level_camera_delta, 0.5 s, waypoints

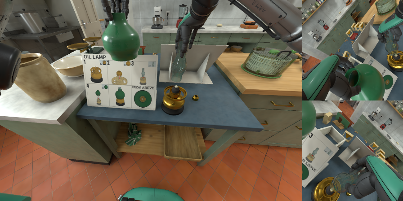R 119 144 433, 0 100 0, -5 0 100, 31, tips 16 25 124, 22 69 125, 4 72 125, -12 65 122, -28 67 109. L -113 26 439, 1 100 0, -53 0 -85, 47, tips 15 -18 124, 20 -79 125, 5 -81 126, -12 -72 122, -27 -75 109. Base. Head 5 37. Camera 459, -1 69 72, 100 1 0

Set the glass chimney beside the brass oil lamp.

R496555594501515500485t502526491i499485496m501490497r500500500l500500500 L500499500500500500485t504460486i498525494m501517496r500504499l500500500
